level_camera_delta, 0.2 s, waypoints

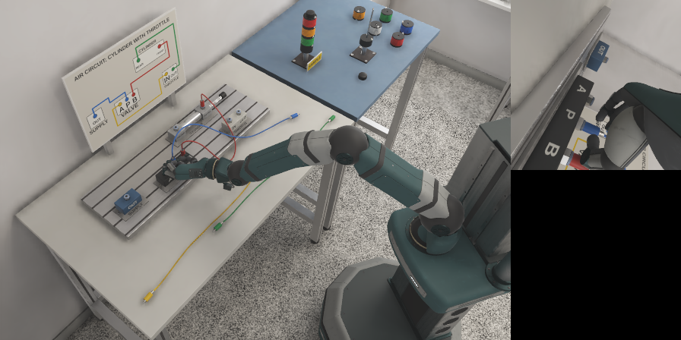R -252 1162 946, -58 25 77, -81 -15 -57, 13, tips 15 28 106, 17 68 108, 7 43 69. Base. Camera 2095, 0 79 61, 100 0 0

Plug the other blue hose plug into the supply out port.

R514490483499498500502t502498501i499501500m500500505 B500500500
